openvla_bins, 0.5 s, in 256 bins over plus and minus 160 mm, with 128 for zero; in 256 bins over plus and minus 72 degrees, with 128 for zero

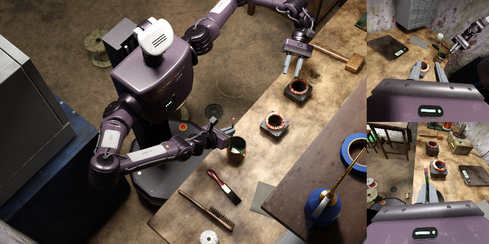R 186 34 1715, 68 -23 70, 71 44 -55, 6. L 419 -194 1708, -26 97 -1, -96 -26 -9, 34. Camera 1698, -9 -47 -88

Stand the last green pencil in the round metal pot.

131 143 156 128 128 128 0 128 128 128 128 128 128 80
